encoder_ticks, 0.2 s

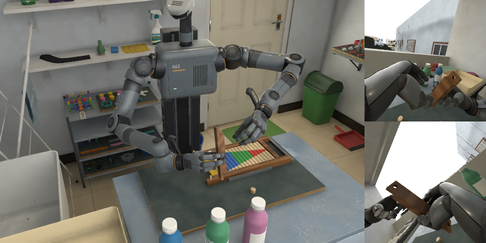R joints 21 33 -21 98 133 -25 -15, 611 -15 1052, 1 100 2, 93 -2 38, 27, tips 16 25 123, 25 69 124, 6 69 124, -14 43 57. L joints 52 78 -65 120 21 -9 113, 593 62 1106, 12 -80 -59, -95 8 -29, 40, tips 17 -18 124, 26 -75 124, 6 -75 125, -13 -40 67. Torso joints 673. Base. Camera 1466 -337 1748, -84 18 -52, 23 97 -2
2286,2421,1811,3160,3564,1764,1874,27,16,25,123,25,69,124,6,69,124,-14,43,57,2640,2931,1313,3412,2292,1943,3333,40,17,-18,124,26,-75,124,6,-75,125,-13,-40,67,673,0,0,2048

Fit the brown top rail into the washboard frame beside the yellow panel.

2292,2460,1796,3182,3549,1759,1831,12,18,38,120,25,61,122,6,64,122,-13,43,56,2843,2983,1121,3437,2410,1896,3263,40,17,-18,124,26,-75,124,6,-75,125,-13,-40,67,671,0,0,2048
